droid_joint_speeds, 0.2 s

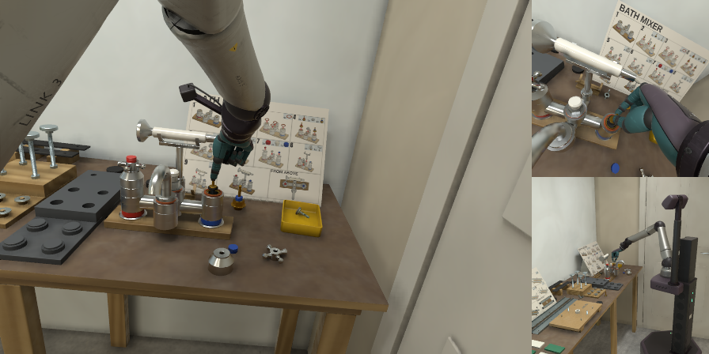R joints 38 38 38 88 12 29 -30, 644 -11 143, -2 26 -97, 97 22 4, 0, tips 15 40 124, 16 56 126, 6 45 63, -10 43 56, -22 42 51. Torso joints 604. Base. Camera 35 -284 407, 90 23 -36, 29 -95 12

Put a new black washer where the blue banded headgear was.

[0.02, 0.06, 0.01, 0.05, 0.00, -0.08, -0.05, 1.00, 0.000, 0.000, 0.000, 0.000, 0.000, 0.000, 0.000, 0.000, 0.000, 0.000, 0.000, 0.000, 0.000, 0.000, 0.000, 0.000, 0.000, 0.000, 0.00]
